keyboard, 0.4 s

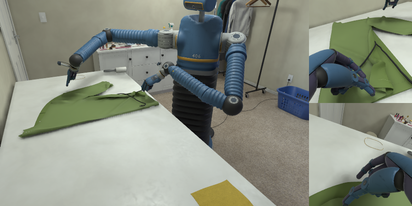R -640 590 1489, -38 92 -9, -19 2 98, 30, tips 16 9 144, 15 74 142, 6 34 79, -9 32 71. L -50 611 1427, -29 86 41, 82 0 57, 10, tips 17 -24 144, 15 -64 142, 6 -34 81, -9 -31 70. Camera 682, 0 45 89, 100 -1 0

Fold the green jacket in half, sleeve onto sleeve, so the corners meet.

R> a7 f13 s30 i1 e4 l2 L> x1
